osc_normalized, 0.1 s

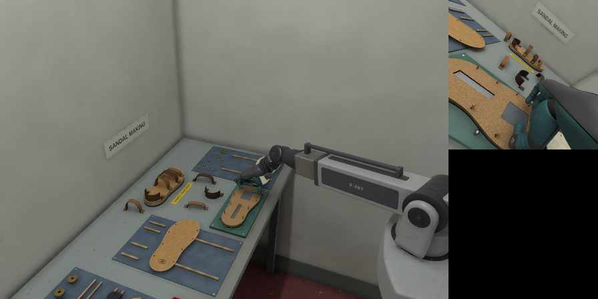R 651 -226 847, 4 4 -100, 100 -2 4, 22, tips 17 20 106, 16 77 106, 6 36 85, -8 31 77, -18 32 69. Base. Camera 262 911 1758, 34 -79 -51, -92 -40 0

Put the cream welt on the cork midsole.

[0.000, 0.000, 0.000, 0.000, 0.000, 0.000, 0.53, 0.000, 0.000, 0.000, 0.000, 0.000, 0.000, 0.000, 0.000, 0.000, 0.000, 0.000, 0.000, 0.002, -0.002, 0.007, 0.000, 0.000, 0.000]
